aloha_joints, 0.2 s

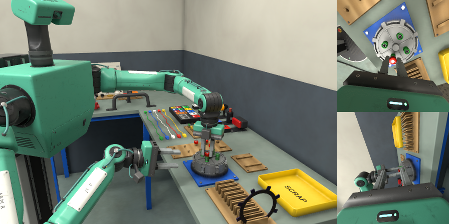R joints 33 31 -63 130 -15 -56 146, 534 4 147, 85 50 -16, -14 -8 -99, 40. L joints 84 35 -87 92 85 -90 138, 627 160 103, -1 0 -100, 99 -16 -1, 21. Torso joints 641. Base. Camera 714 -750 585, -25 91 -33, 97 26 0
[1.465, 0.605, -1.514, 1.610, 1.486, -1.574, 2.417, 0.19, 0.580, 0.540, -1.094, 2.269, -0.262, -0.979, 2.557, 0.37, 0.641, 0.000, 0.000, 0.000]

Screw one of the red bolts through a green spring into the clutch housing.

[1.465, 0.606, -1.514, 1.613, 1.483, -1.572, 2.414, 0.13, 0.580, 0.540, -1.094, 2.269, -0.262, -0.978, 2.557, 0.37, 0.641, 0.000, 0.000, 0.000]
